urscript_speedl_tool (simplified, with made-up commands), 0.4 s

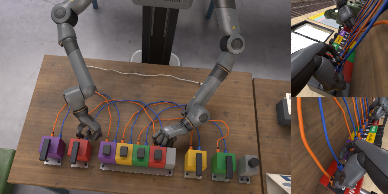R -233 1193 348, -31 69 -65, 95 24 -19, 17, tips 17 22 107, 26 68 109, 6 44 71, -13 40 63. L 97 1192 317, -37 65 -66, 83 55 7, 17, tips 16 -23 108, 26 -69 109, 6 -45 70, -13 -41 62. Base. Camera 1234, 2 90 43, 100 -2 0

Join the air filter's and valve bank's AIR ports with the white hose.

right: speedl(in_tool([0.000, -0.003, -0.029, 0.00, 0.00, 0.00]), a=5)
right: rq_move(215)
right: set_thumb([0.002, 0.003, 0.001])
right: set_index([0.000, 0.000, 0.000])
right: set_middle([0.000, 0.000, 0.003])
right: set_ring([0.000, 0.001, 0.003])
left: speedl(in_tool([-0.005, 0.001, -0.025, 0.00, 0.00, 0.00]), a=5)
left: rq_move(214)
left: set_thumb([0.000, 0.000, 0.000])
left: set_index([0.000, 0.000, 0.000])
left: set_middle([0.000, 0.001, 0.004])
left: set_ring([0.000, 0.001, 0.004])
set_base([0.000, 0.000, 0.000])
